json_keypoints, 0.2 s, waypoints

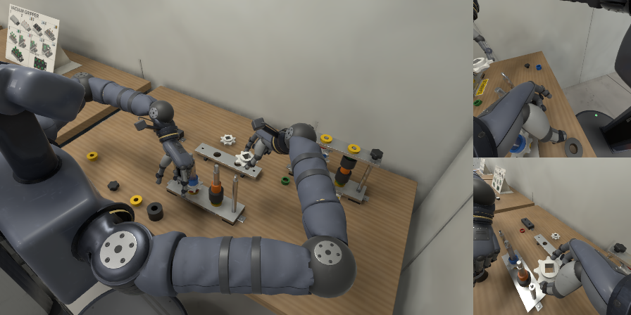R 507 -152 241, -31 37 -88, 75 66 1, 33, tips 15 13 124, 15 78 125, 6 45 63, -10 43 56, -22 41 51. L 323 -15 162, -48 -7 -87, -16 99 0, 53, tips 15 0 124, 15 -93 126, 6 -44 74, -10 -40 66, -21 -39 60. Camera -29 -520 849, 58 44 -69, 64 -77 4
{"right": {"points": [544.4, -196.5, 346.4, 487.0, -169.8, 241.0, 527.2, -134.8, 241.5], "thumb": [15.2, 13.1, 124.2], "index": [15.3, 77.8, 125.3], "middle": [6.0, 44.9, 62.8], "ring": [-9.9, 43.3, 55.7], "little": [-21.8, 41.4, 50.7]}, "left": {"points": [380.2, -5.9, 266.7, 316.9, 21.6, 161.9, 328.5, -50.9, 161.5], "thumb": [14.9, 0.0, 124.2], "index": [15.0, -93.1, 125.8], "middle": [5.8, -43.6, 73.8], "ring": [-9.8, -39.9, 66.1], "little": [-21.0, -38.9, 59.8]}}

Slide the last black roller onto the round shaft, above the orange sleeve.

{"right": {"points": [530.6, -149.7, 349.9, 474.4, -125.6, 245.0, 498.6, -96.5, 245.5], "thumb": [16.4, 34.9, 120.4], "index": [17.4, 55.8, 121.1], "middle": [6.0, 45.0, 62.8], "ring": [-10.1, 43.6, 55.5], "little": [-21.2, 40.7, 51.4]}, "left": {"points": [360.3, 21.2, 228.3, 296.8, 48.8, 123.7, 308.3, -23.2, 123.2], "thumb": [14.9, 0.0, 124.3], "index": [14.9, -93.3, 125.8], "middle": [5.8, -43.6, 73.0], "ring": [-9.9, -39.8, 66.1], "little": [-20.7, -38.9, 59.8]}}
